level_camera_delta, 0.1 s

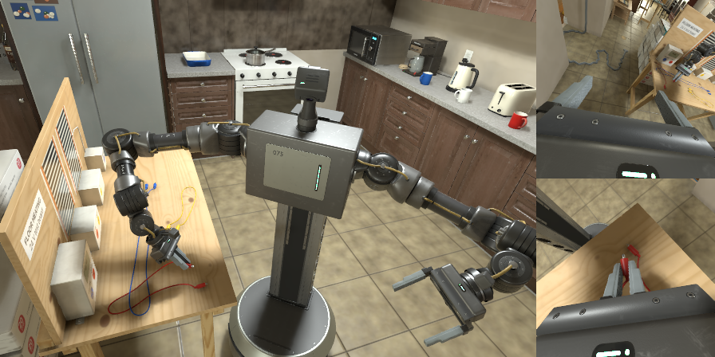R -228 890 781, 61 79 -7, -12 0 -99, 12. L 343 611 430, -88 44 -18, -28 -17 94, 110. Base. Camera 976, 3 56 83, 100 -6 0

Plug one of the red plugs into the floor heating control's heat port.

R487492498500519500488 L500500500 B500500500
